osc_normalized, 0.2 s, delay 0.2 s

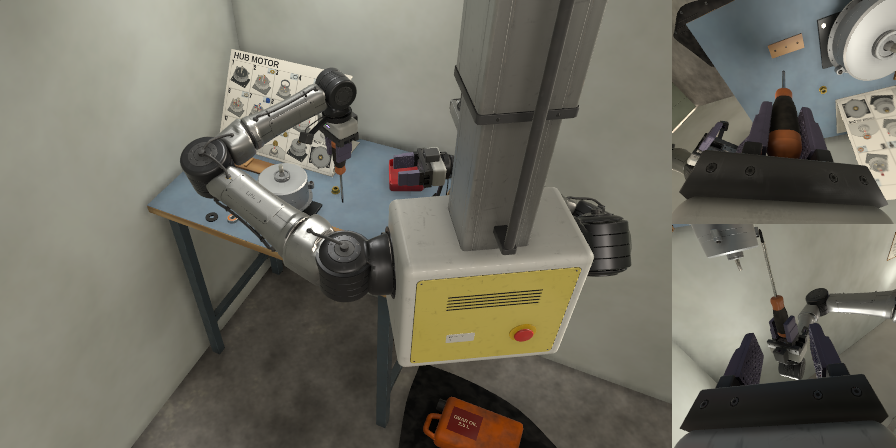R 452 63 1008, -3 100 0, -100 -3 0, 56. L 464 213 1070, 0 0 -100, 86 51 0, 29. Base. Camera -668 272 1922, 72 -3 -69, -8 -100 -4

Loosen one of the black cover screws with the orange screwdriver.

[0.000, 0.000, 0.000, 0.000, 0.000, 0.000, -0.19, 0.044, 0.213, 0.058, -0.007, 0.008, -0.603, 0.48, 0.000, 0.000, 0.000]
